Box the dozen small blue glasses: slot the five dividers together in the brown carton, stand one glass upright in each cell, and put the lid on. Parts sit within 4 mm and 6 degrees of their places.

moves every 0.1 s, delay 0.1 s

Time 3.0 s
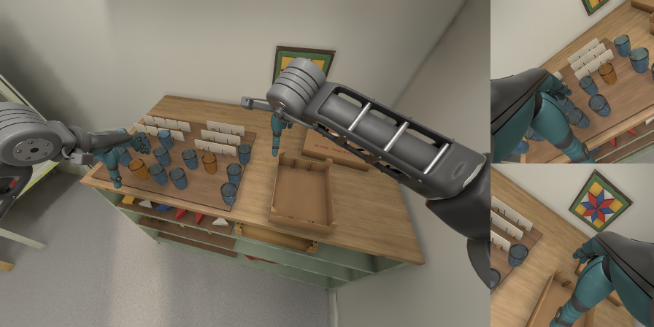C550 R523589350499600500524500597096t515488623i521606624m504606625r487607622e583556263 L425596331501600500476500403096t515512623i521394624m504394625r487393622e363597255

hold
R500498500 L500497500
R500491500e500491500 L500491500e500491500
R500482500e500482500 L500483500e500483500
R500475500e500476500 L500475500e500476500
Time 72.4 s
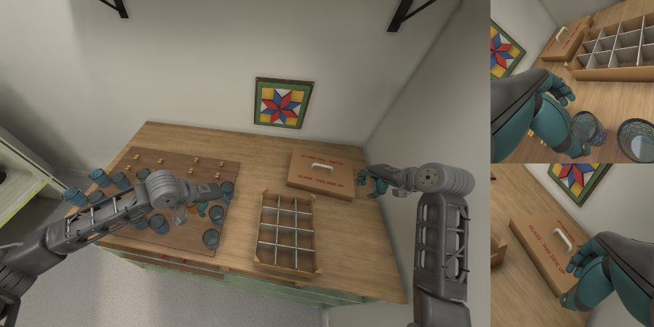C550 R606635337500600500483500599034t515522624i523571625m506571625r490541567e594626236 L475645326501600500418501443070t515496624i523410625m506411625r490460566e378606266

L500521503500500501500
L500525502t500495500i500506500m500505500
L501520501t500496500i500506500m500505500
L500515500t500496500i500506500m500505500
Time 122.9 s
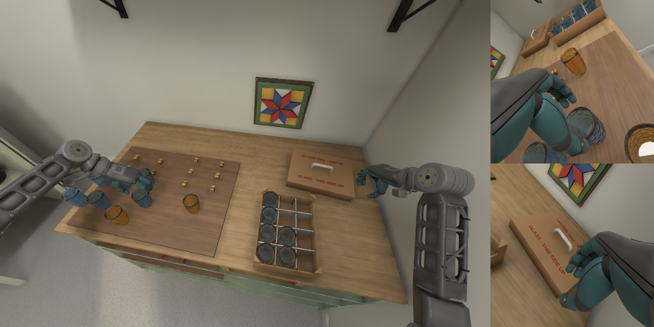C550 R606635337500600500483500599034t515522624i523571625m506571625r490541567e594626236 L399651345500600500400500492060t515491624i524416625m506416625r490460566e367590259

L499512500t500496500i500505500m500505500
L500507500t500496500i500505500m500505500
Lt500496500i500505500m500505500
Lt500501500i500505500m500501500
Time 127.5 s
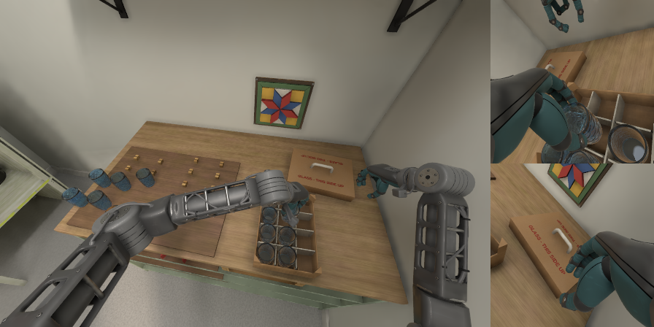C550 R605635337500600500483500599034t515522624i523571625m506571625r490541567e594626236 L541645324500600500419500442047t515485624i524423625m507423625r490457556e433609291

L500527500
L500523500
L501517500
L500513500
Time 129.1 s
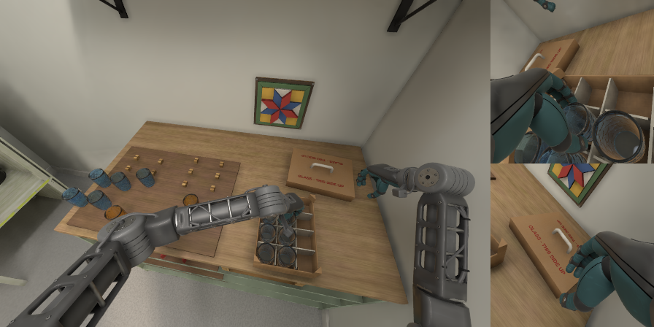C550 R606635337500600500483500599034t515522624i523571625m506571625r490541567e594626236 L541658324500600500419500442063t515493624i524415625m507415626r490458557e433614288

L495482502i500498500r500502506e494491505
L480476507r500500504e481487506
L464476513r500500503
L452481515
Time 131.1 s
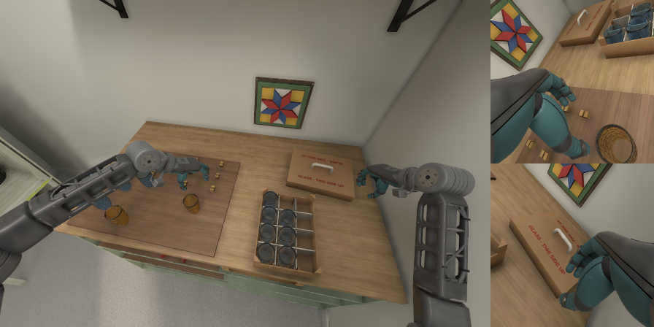C550 R606635337500600500483500599034t515522624i523571625m506571625r490541567e594626236 L449644353500600500418500443070t515496624i524411625m507411625r490460566e374593268

L446501517
L445501517
L446500518
L445500518e498495499
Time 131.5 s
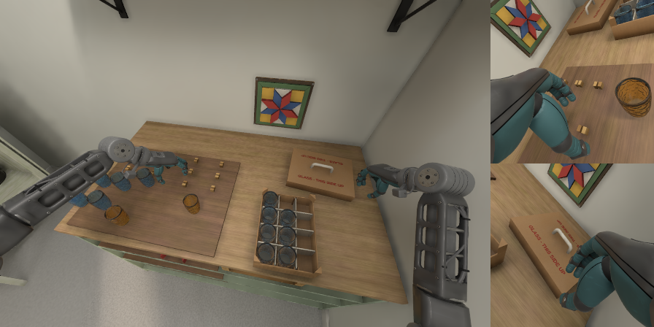C550 R606635337500600500483500599034t515522624i523571625m506571625r490541567e594626236 L426644360501600500418500443070t515496624i524411625m507411625r490460566e371592266

L446500518e501496503
L445500518
L448501517500501500500
L457504514
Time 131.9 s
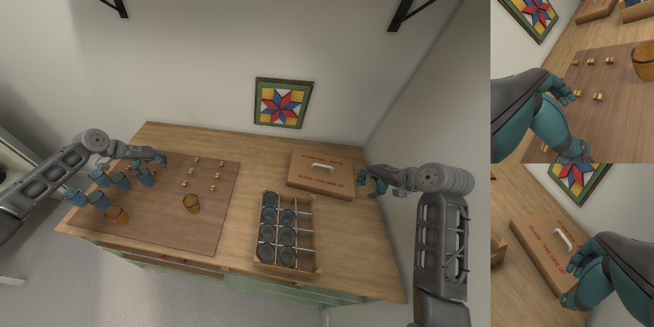C550 R605635337500600500483500599034t515522624i523571625m506571625r490541567e594626236 L407644366501600500418500443070t515496624i524411625m507411625r490460566e372591267

L469506510
L483506506
hold
hold
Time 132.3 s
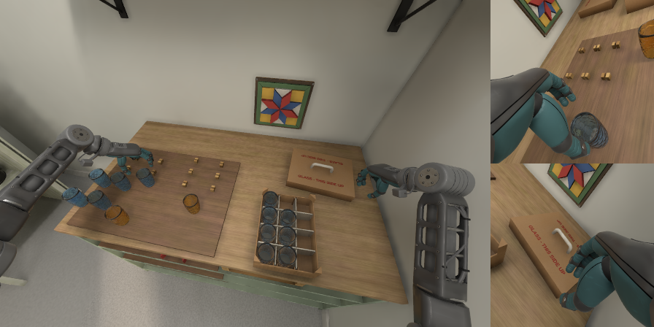C550 R606635337500600500483500599034t515522624i523571625m506571625r490541567e594626236 L393646370501600500418501443070t515496624i524411625m507411625r490460566e375592271

hold
L500509499500500501500t500495500i500505500m500505500
L500517498
L501522497t500495500i500505500m500505500
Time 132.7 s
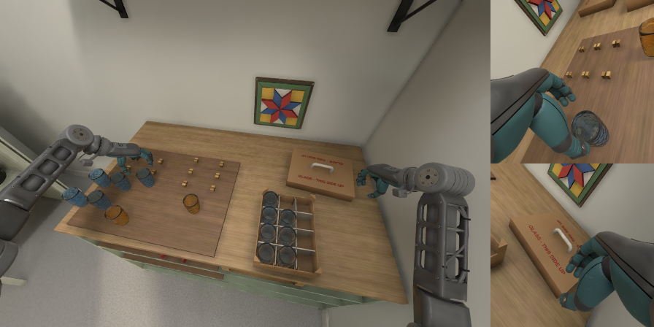C550 R605635337500600500483500599034t515522624i523571625m506571625r490541567e594626236 L393648370500600500418500443065t515494624i524414625m506414626r490460566e376593271

L501519499t500495500i500505500m500505500
L500515500t500495500i500505500m500505500
L499509500t500496500i500505500m500505500
L499505500t500496500i500505500m500505500
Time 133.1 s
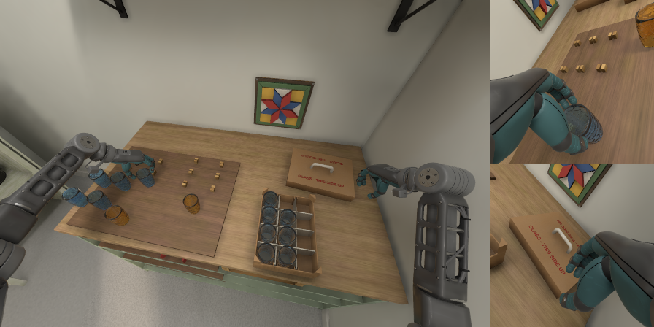C550 R606635337500600500483500599034t515522624i523571625m506571625r490541567e594626236 L393655370500600500418500443053t515488624i524420625m506420626r490460566e377595271

L500502500t500496500i500505500m500505500
Lt500501500i500501500m500500499
Lt500495500i500501500m500502499
Lt501489499i499504500m500504499r500500497
L500498500t501484498i499506499m500507499
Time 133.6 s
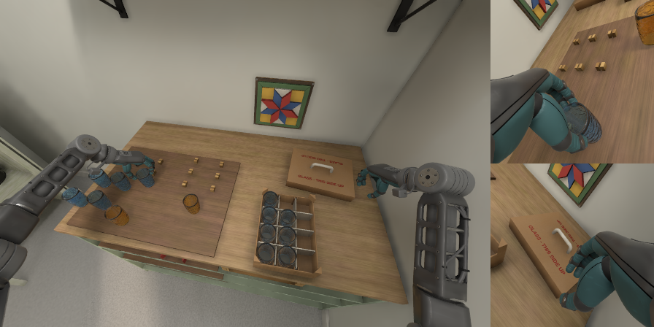C550 R606635337500600500483500599034t515522624i523571625m506571625r490541567e594626236 L393656369500600500418500443049t515486624i524423625m506422625r490460566e377596271

L501491500t501486498r500500497
L503481500t501485498i499508499m500509498r500500497
L514470498
L527465494t500485498r500500497e488485492
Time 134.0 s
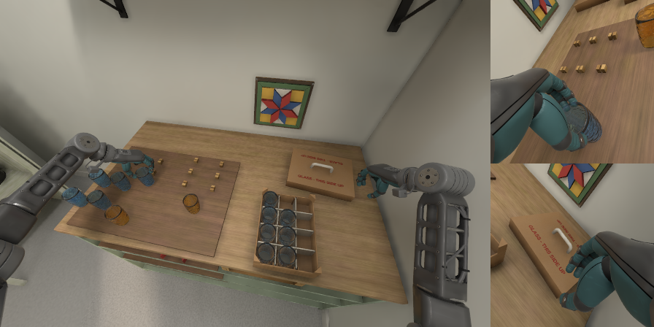C550 R606635337500600500483500599034t515522624i523571625m506571625r490541567e594626236 L394652369500600500417500444046t515485624i524423625m506423625r490460562e376595270

L542467491r500499497
L549474490
L554481490r500499498
L556486489
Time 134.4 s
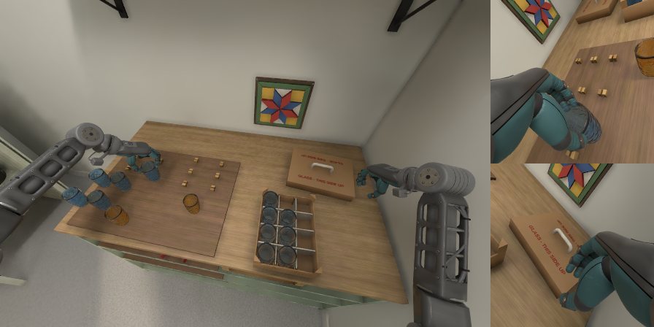C550 R606634337500600500483500599034t515522624i523571625m506571625r490541567e594626236 L411639366500600500418500443046t515485624i523424626m506423625r490459558e372590268

L556489488500499500500r500499498
L556492488
L557494488e508500509
L557495489500500499500e511503511
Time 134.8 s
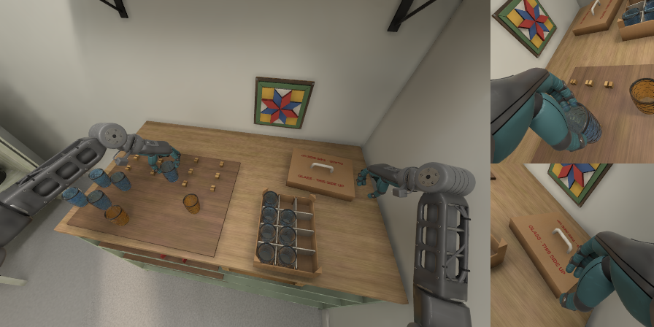C550 R606634337500600500483500599034t515522624i523571625m506571625r490541567e594626236 L433635362499600500418499443046t515485624i523424626m506423625r490458556e374590270

L557495489e515506514
L556497489e517507515
L557498488
L557498489
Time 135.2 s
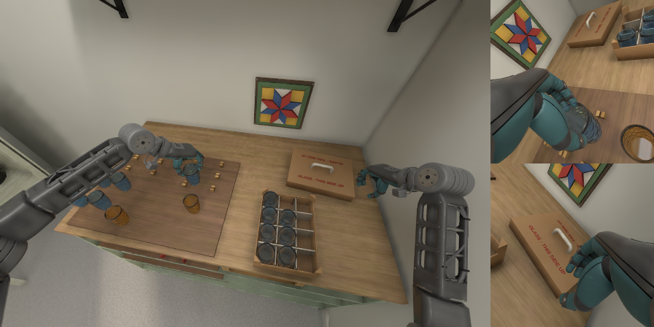C550 R606635337500600500483500599034t515522624i523571625m506571625r490541567e594626236 L456634357500600500418500443046t515485624i523424626m506423625r490458556e381593276

L557499489
L557499489
L557500488501500500500
L557499488
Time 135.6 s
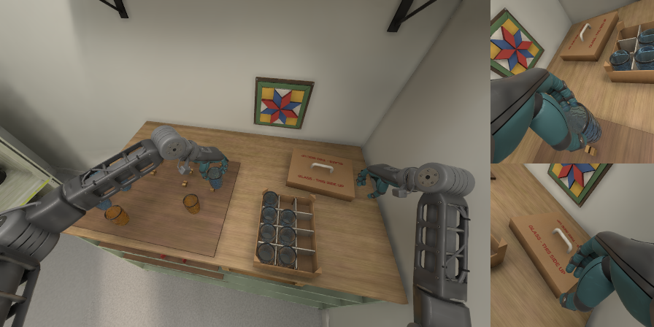C550 R606635337500600500483500599034t515522624i523571625m506571625r490541567e594626236 L480633353500600500418500443046t515485624i523424626m506423625r490458556e393596284

L556500489e535504518
L556499489500499499500e536502517
L556499489
L557500489
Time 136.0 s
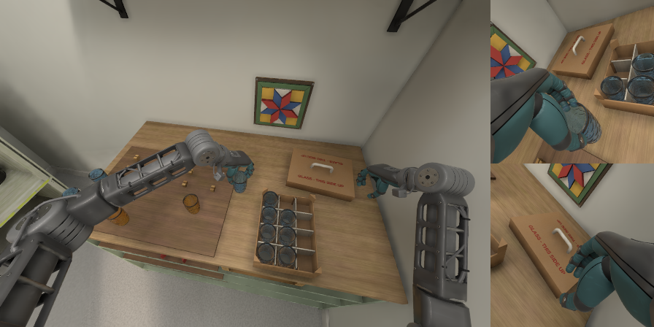C550 R606635337500600500483500599034t515522624i523571625m506571625r490541567e594626236 L502633348500600500419500442046t515485624i523424626m506423625r490458556e407598291

L557500489
L557500489
L556499489501500500500
L555500489e546496506
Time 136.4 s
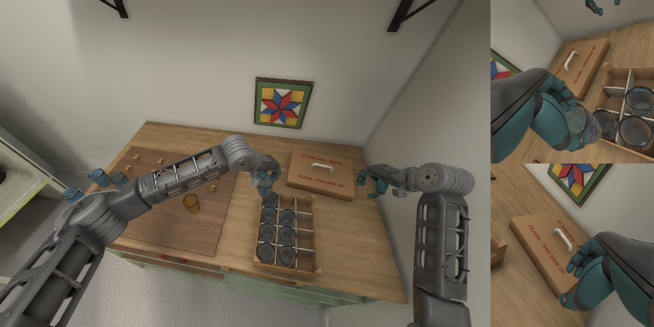C550 R605635337500600500483500599034t515522624i523571625m506571625r490541567e594626236 L525634344500600500419500442046t515485624i523424626m506423625r490458556e426599295

L545503490
L533506493
L517505497
L506502499
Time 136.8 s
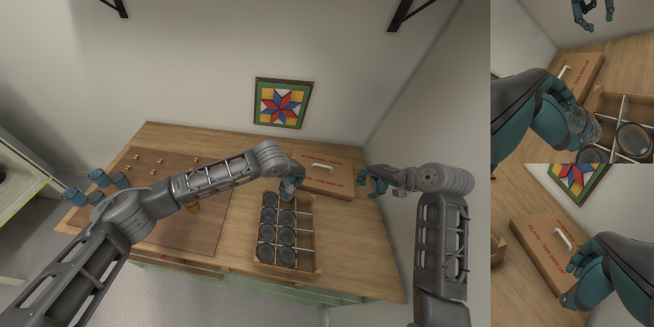C550 R605635337500600500483500599034t515522624i523571625m506571625r490541567e594626236 L542635340500600500419500442046t515485624i523424626m506423625r490458556e438599295

hold
hold
hold
L500500500
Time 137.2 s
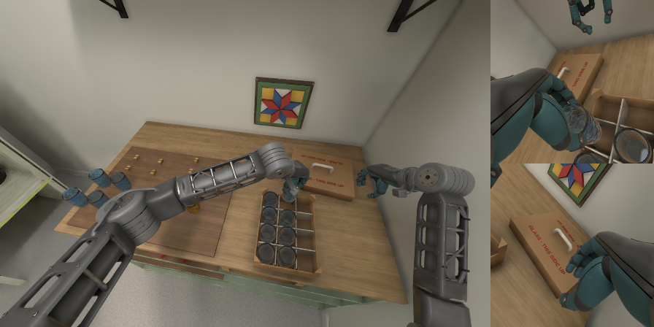C550 R606635337500600500483500599034t515522624i523571625m506571625r490541567e594626236 L543635340500600500419500442046t515485624i523424626m506423625r490458556e439599295

L500501500
L501507499
L502515499
L502523498
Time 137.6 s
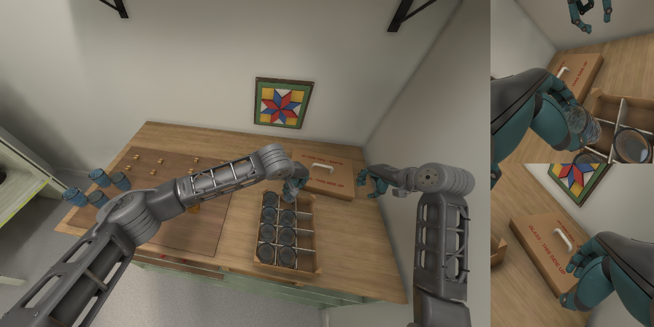C550 R606635337500600500483500599034t515522624i523571625m506571625r490541567e594626236 L543637340500600500419500442046t515485624i523424626m506423625r490458556e438599295

L501527499
L501529500
L500529500
L500526500
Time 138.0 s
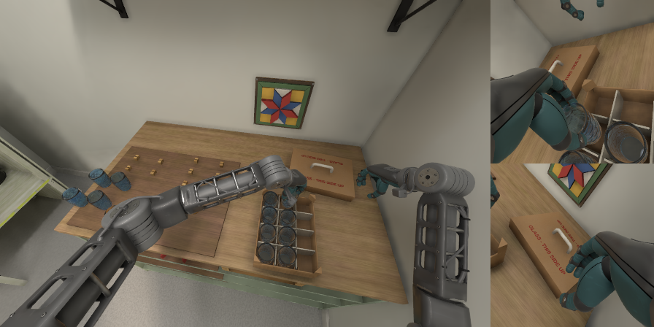C550 R606635337500600500483500599034t515522624i523571625m506571625r490541567e594626236 L543648340500600500419500442046t515485624i523424626m506423625r490458556e439604293

L500523500
L501518500
L501513500
L500506500
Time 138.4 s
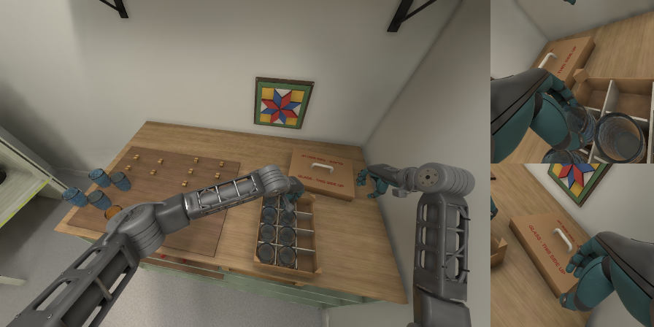C550 R606635337500600500483500599034t515522624i523571625m506571625r490541567e594626236 L544657340500600500419500442046t515485624i523424626m506423625r490458556e440608291

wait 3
L500501500t501489498i500505499m499506499r500499500
L500502500t500496500i500502500m500502500r500499500
Lt500501500i500499500m500499500r500501500
Lt500503500i500496500m501497500r500501500
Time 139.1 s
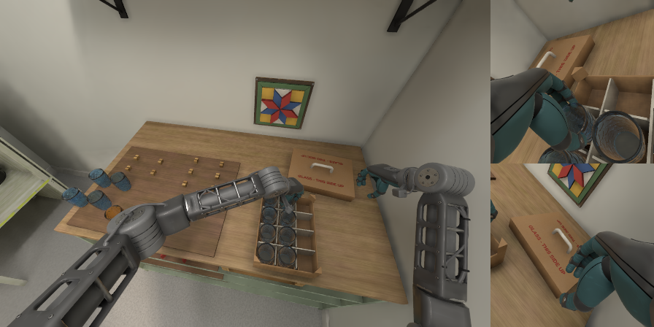C550 R606635337500600500483500599034t515522624i523571625m506571625r490541567e594626236 L543658340500600500419500442046t515485624i524424625m506423625r490457556e440608291

Lt500505500i500494500m500495500
L500499500t500512500i500487500m500488500r500501504
L498490501t500508500i500490500m500490500r500501505e497493504
L493480501m500494500r500500507
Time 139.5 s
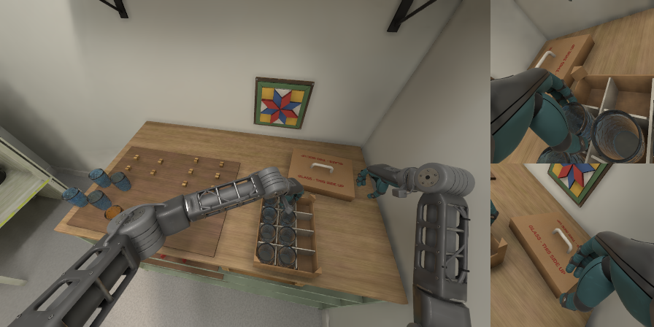C550 R606635337500600500483500599034t515522624i523571625m506571625r490541567e594626236 L543658340500600500419500442065t515494625i524414626m506414626r490459558e440608291

L476475504r500501506
L459477506
L445482508499499500500
L441488508499498500500r500500501
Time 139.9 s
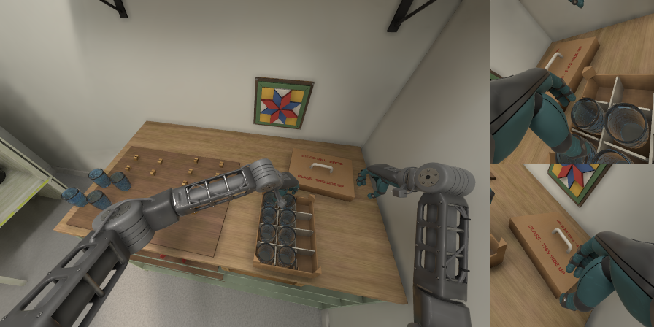C550 R605634337500600500483500599034t515522624i523571625m506571625r490541567e594626236 L532649342500600501419501442070t515496624i524411626m506411626r490460565e426605292

L441491508500497500500e449493492
L441493508e451491490
L440495509499498501500e453491487
L440497509499497501500e455493484
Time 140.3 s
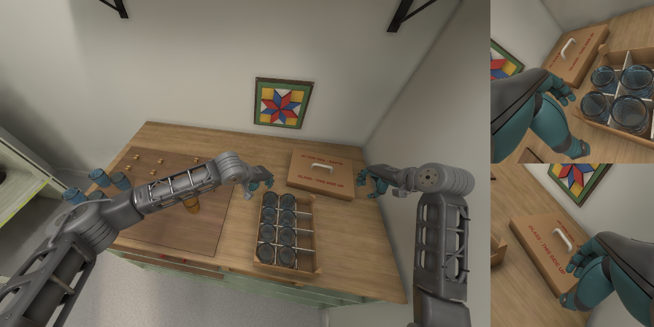C550 R606635337500600500483500599034t515522624i523571625m506571625r490541567e594626236 L511646344500600501421501439070t515496624i524411626m506411626r490460566e410603290

L441497508499497500500e457491482
L441497508500497500500e458489480
L440499509500497500500
L440499509500497500500
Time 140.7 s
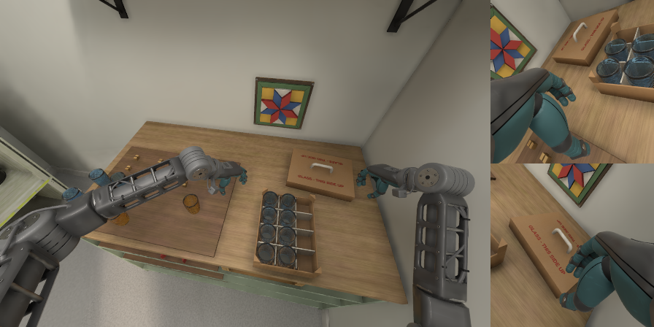C550 R606635337500600500483500599034t515522624i523571625m506571625r490541567e594626236 L484644348500600501423501436070t515496624i524411626m506411626r490460566e389598280

L440500509499497500500
L440499509499497500500
L440500509499497500500
L440500509500497500500
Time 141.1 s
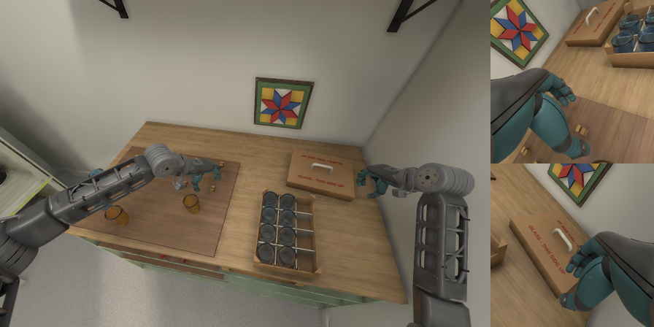C550 R606635337500600500483500599034t515522624i523571625m506571625r490541567e594626236 L460644352500600500426501433070t515496624i524411626m506411626r490460566e376593271

L440501509500497501500
L441500509500497501500
L440501509500497500500
L440500509500497500500
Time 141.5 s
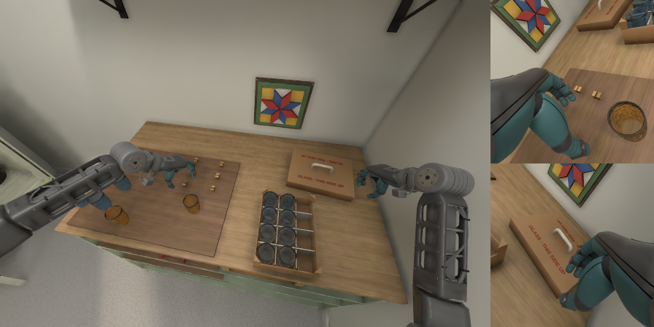C550 R606635337500600500483500599034t515522624i523571625m506571625r490541567e594626236 L436644355500600500429500430070t515496624i524411626m506411626r490460566e368589263

L440501508
L440500509500498500500
L440501509499497500500
L440500509499496500500
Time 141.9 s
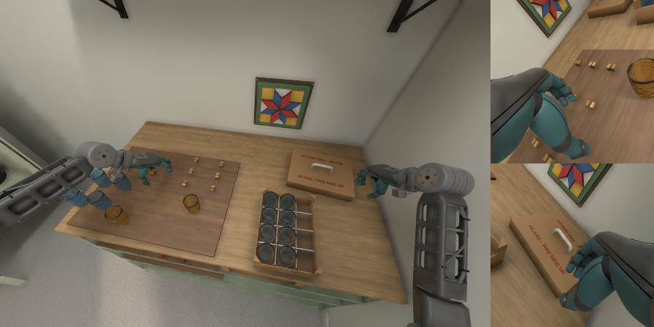C550 R606635337500600500483500599034t515522624i523571625m506571625r490541567e594626236 L414644358500600501431500428070t515496624i524411626m506411626r490460566e365586258

L440500509500497501500e497493497
L440500509500497501500
L440499509
L443501508500499500500
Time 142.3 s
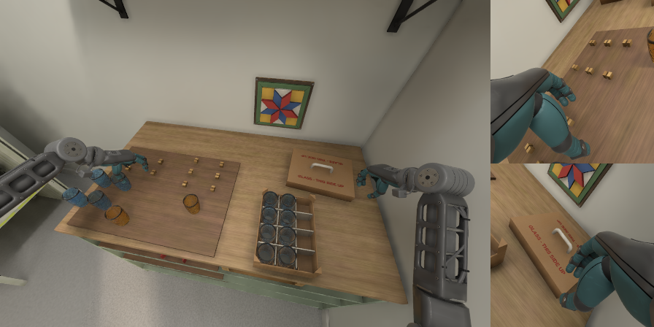C550 R606635337500600500483500599034t515522624i523571625m506571625r490541567e594626236 L390644361500600500434500425070t515496624i524411626m506411626r490460566e364584257

L452504507500499500500
L465507506
L481506503
hold
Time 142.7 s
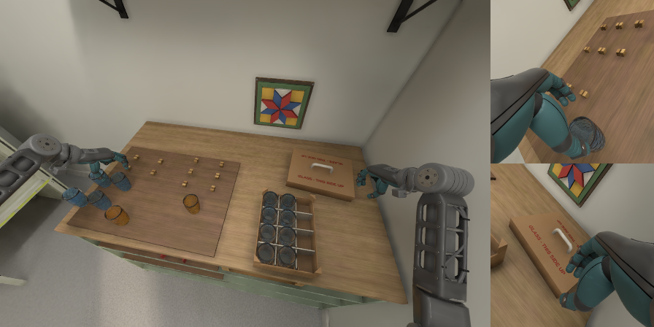C550 R605635337500600500483500599034t515522624i523571625m506571625r490541567e594626236 L370645364500600500435500424070t515496624i524411626m506411626r490460566e366586260

hold
hold
hold
L500508501t500495500i500504500m500505500
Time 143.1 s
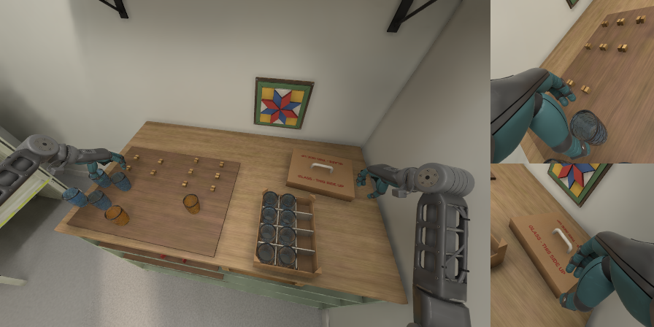C550 R606635337500600500483500599034t515522624i523571625m506571625r490541567e594626236 L368646364500600500435500424070t515496624i524411626m506411626r490460566e367587261

L500517501
L501522500t500495500i500504500m500505500
L500519499t500495500i500505500m500505500
L500514500i500505500m500505500
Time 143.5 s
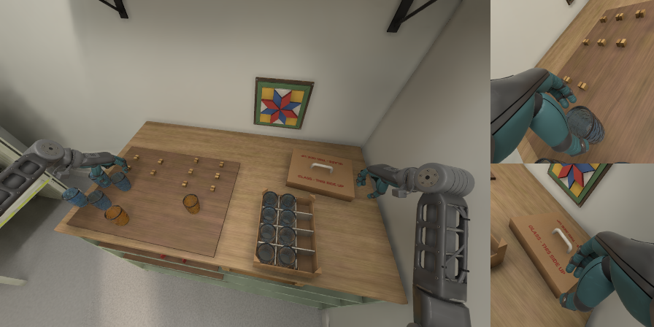C550 R606635337500600500483500599034t515522624i523571625m506571625r490541567e594626236 L368652364500600500435500424060t515491624i524415626m506416626r490460566e368589262

L500509500t500496500i500505500m500505500
L500505500t500496500i500505500m500505500
Lt500496500i500505500m500506500
Lt500496500i500505500m500502500
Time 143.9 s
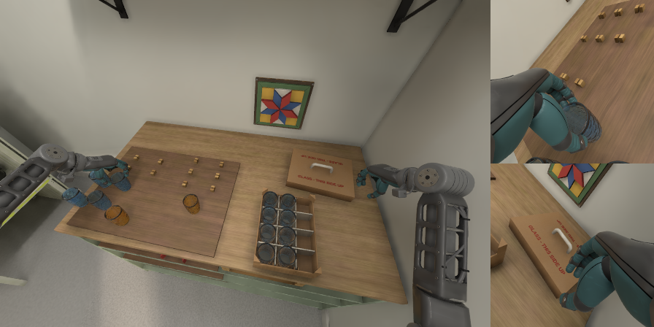C550 R606635337500600500483500599034t515522624i523571625m506571625r490541567e594626236 L368656364500600500435500424049t515487624i524422626m506422626r490460566e369590262

Lt500499500i500501500
Lt500494500i500502500m500503499r500500499
Lt501488499i499505499m500506498r500500497
Lt501484498i499507499m500508498
L500499500r500500497
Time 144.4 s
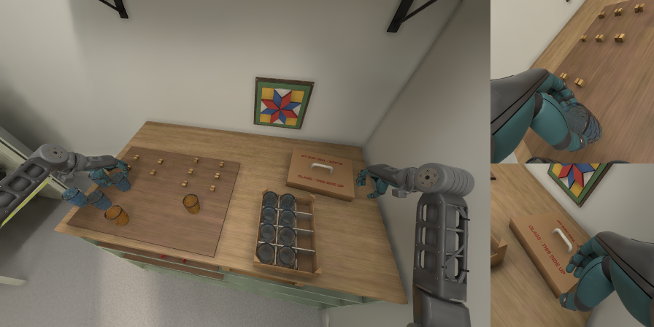C550 R606635337500600500483500599034t515522624i523571625m506571625r490541567e594626236 L368656364500600500435500424047t515485625i524424625m506423625r490460564e369590262

L501490500t501485498i499508499m500509498r500500497
L504480499
L516470494r500500497
L531467487
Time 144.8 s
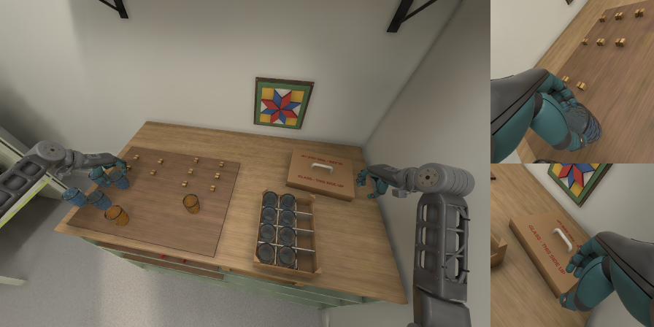C550 R605635337500600500483500599034t515522624i523571625m506571625r490541567e594626236 L371649363500600500435500424046t515485625i524424625m506424625r490460560e366587260

L544470480m500508498r500499497
L551477478
L554483477
L555487477r500499499
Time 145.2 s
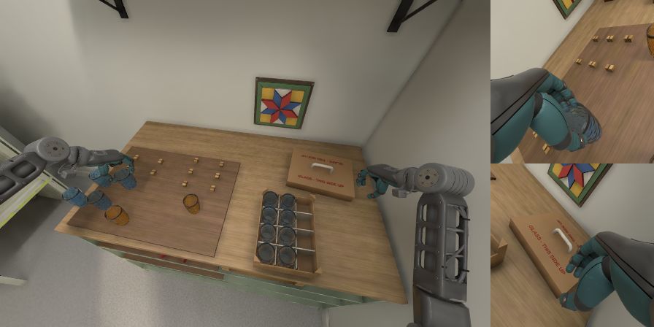C550 R606635337500600500483500599034t515522624i523571625m506571625r490541567e594626236 L387639356499600500435500424046t515485625i524424625m506424625r490459557e361581253

L555490476
L556492477
L556493477r500499499
L556494477
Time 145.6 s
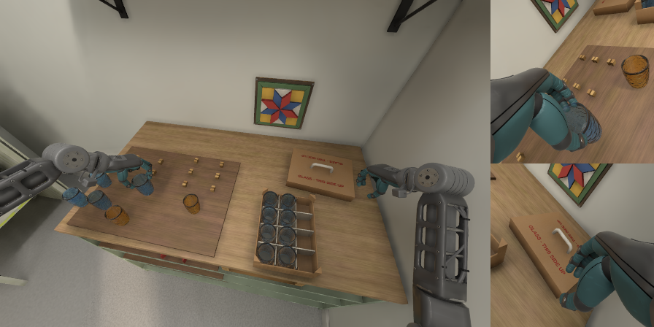C550 R606635337500600500483500599034t515522624i523571625m506571625r490541567e594626236 L412635346499600500435500424046t515485625i524424625m506424625r490458556e359576248

L556495477
L556496477
L556497477
L556497477500499499500e507509515
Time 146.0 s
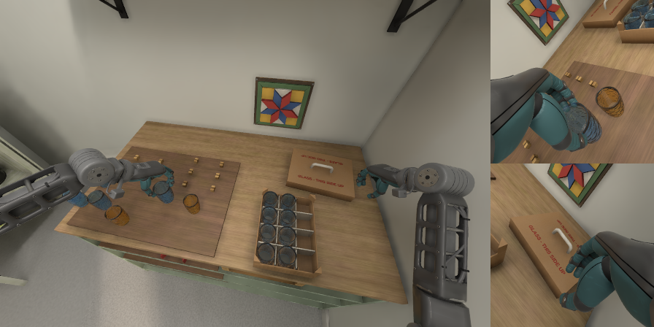C550 R606635337500600500483500599034t515522624i523571625m506571625r490541567e594626236 L432634338499600500435499424046t515485625i524424625m506424625r490457556e360578250

L556498476e510514518
L555498477e514517522
L555500476500500500500
L556499477t500484498
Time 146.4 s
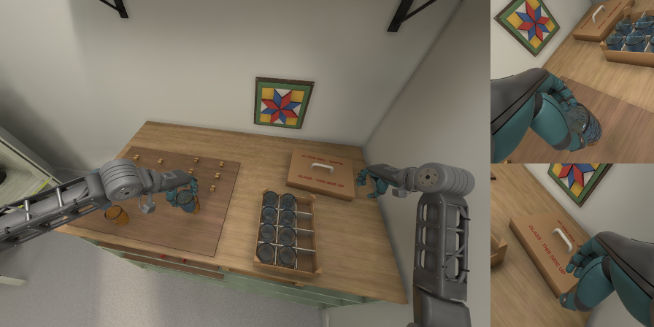C550 R606635337500600500483500599034t515522624i523571625m506571625r490541567e594626236 L455634329500600500436500423046t515485625i524424625m506424625r490457556e364583257

L556499477
L556499477
L556499477
L556500477e541522532
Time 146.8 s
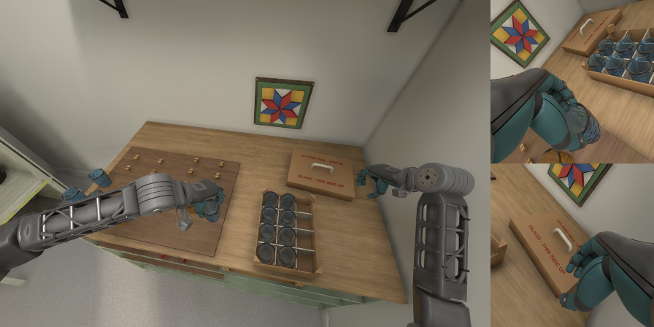C550 R606635337500600500483500599034t515522624i523571625m506571625r490541567e594626236 L480634318500600500436500423046t515485625i524424625m506424625r490457556e378596272

L555500477
L555499477
L556499477
L556499477
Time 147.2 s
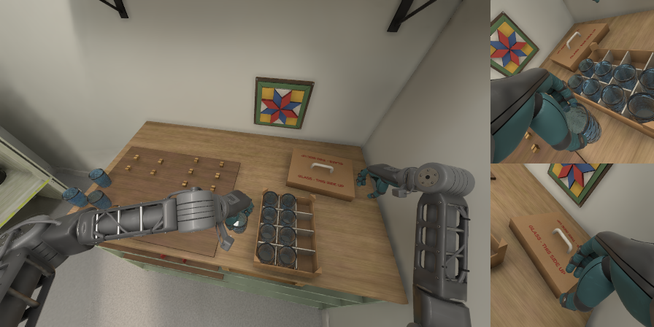C550 R606635337500600500483500599034t515522624i523571625m506571625r490541567e594626236 L503633309500600500436500423046t515485625i524424625m506424625r490457556e398604283

L556500477
L555500477501499500500e558508516
L555500477
L555499477
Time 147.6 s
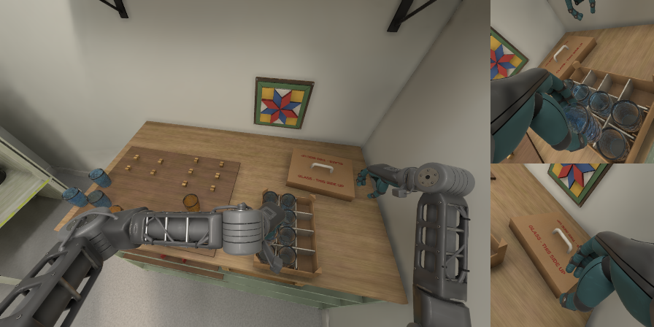C550 R606635337500600500483500599034t515522624i523571625m506571625r490541567e594626236 L525634300499600500437500423046t515485625i524424625m506424625r490457556e422608290

L556500477
L554501477
L545504481
L533506486e532500496
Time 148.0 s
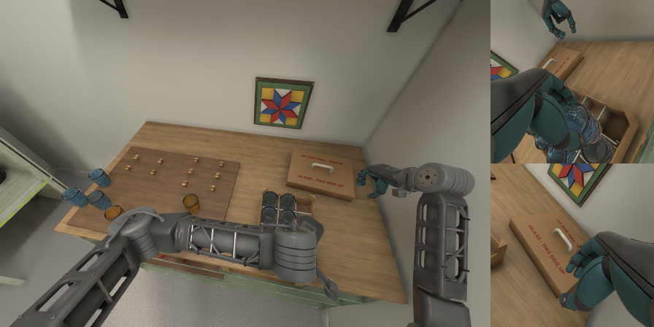C550 R606635337500600500483500599034t515522624i523571625m506571625r490541567e594626236 L547634291499600500437500423046t515485625i524424625m506424625r490457556e444610290

L517505493500500499500e516499498
hold
hold
hold
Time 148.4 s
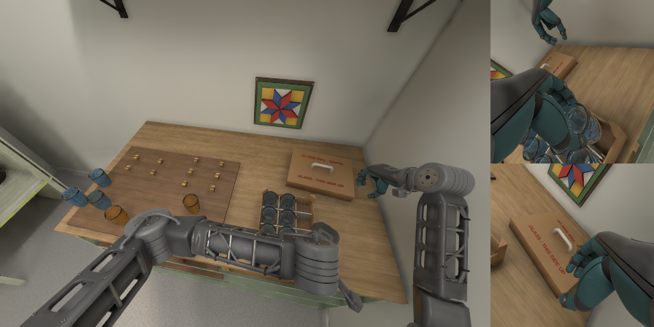C550 R605635337500600500483500599034t515522624i523571625m506571625r490541567e594626236 L551636289500600500437500423046t515485625i524424625m506424625r490457556e448610289

hold
L501506499
L502514498
L502522498
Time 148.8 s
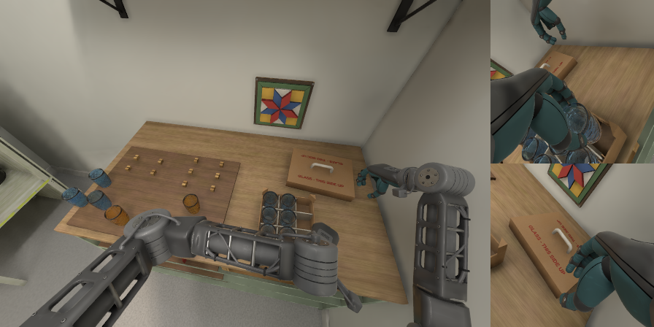C550 R605635337500600500483500599034t515522624i523571625m506571625r490541567e594626236 L551638289500600500437500423046t515485625i524424625m506424625r490457556e448611289

L501526499
L500529500
L500529501
L500527500
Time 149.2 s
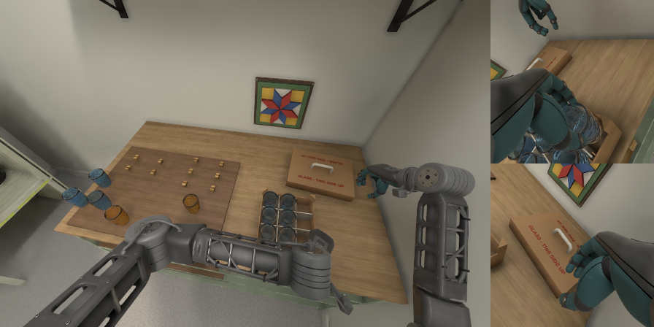C550 R605635337500600500483500599034t515522624i523571625m506571625r490541567e594626236 L552649289500600500437500423046t515485625i524424625m506424625r490457556e447615286

L500523500e496506497
L500518500
L500512500
L500506500
